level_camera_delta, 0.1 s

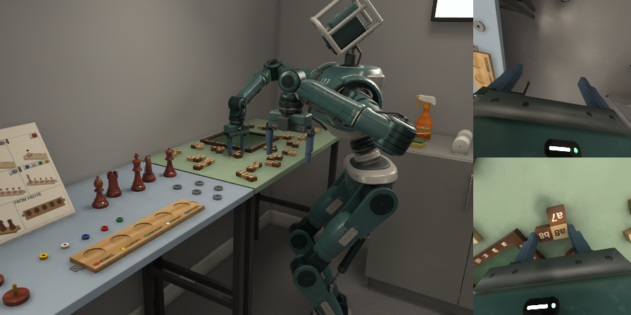R 8 550 1790, 0 100 0, -78 0 -63, 58. L 152 360 1145, 0 100 -1, 83 0 -55, 110. Base. Camera 1373, 1 31 95, 100 -2 0

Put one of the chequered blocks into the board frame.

R500495500500500500489 B500500500
